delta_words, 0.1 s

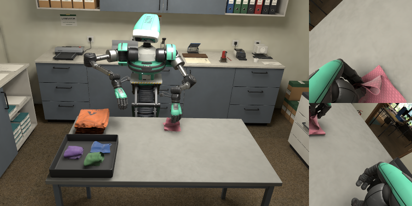R -197 864 1700, 0 100 -1, 52 0 -86, 26, tips 15 27 124, 21 67 125, 4 68 125, -13 68 122, -27 70 110. L 162 947 1661, -2 97 26, -4 -26 97, 0, tips 15 -45 122, 17 -56 126, 4 -52 125, -12 -47 122, -28 -49 109. Base. Camera 1012, 1 44 90, 100 -3 0

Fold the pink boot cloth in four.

R right 0 close 1t500500500i500500500m500499500r500500500l500500500 L left 1 up 8 away 16 tipnear 4t504475487i502520491m501508496r500499500l500500500 B500500500
